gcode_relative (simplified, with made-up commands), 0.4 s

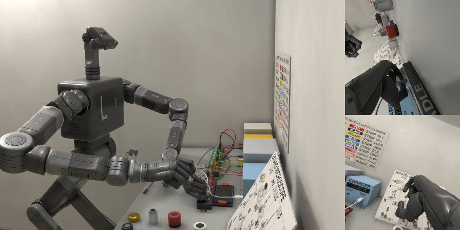R 556 -337 937, 64 41 -65, 71 0 71, 15, tips 17 26 106, 17 68 108, 7 44 74, -10 40 66, -21 39 59. L 567 -141 790, 89 12 -45, -13 99 0, 2, tips 17 -34 107, 18 -57 108, 6 -45 63, -10 -43 55, -22 -42 51. Base. Camera 841 -1206 1339, -35 91 -21, 94 34 -5

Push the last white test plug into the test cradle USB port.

T2 G91 G1 X0.3 Y-1.0 Z-2.3 A0.0 B0.0 C0.0 S0.0
